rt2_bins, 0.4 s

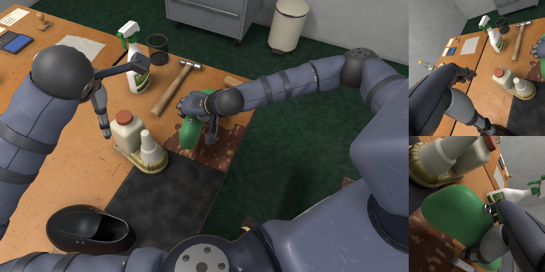R 580 54 100, 31 -22 -92, 64 77 4, 61, tips 17 7 124, 22 81 126, 4 85 125, -13 86 122, -28 80 109. L 458 303 367, 0 0 -100, -100 0 0, 96, tips 15 12 123, 21 -106 124, 4 -106 125, -13 -107 122, -28 -104 102. Camera 25 256 830, 53 -23 -81, -35 -93 3

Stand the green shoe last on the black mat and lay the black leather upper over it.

0 59 164 128 127 128 138 132 128 128 128 128 128 128 128 128 128 128 128 128 128 128 128 128 128 128 128 128 128 0 128 128 128 128 128 128 128 128 128 128 128 128 128 128 128
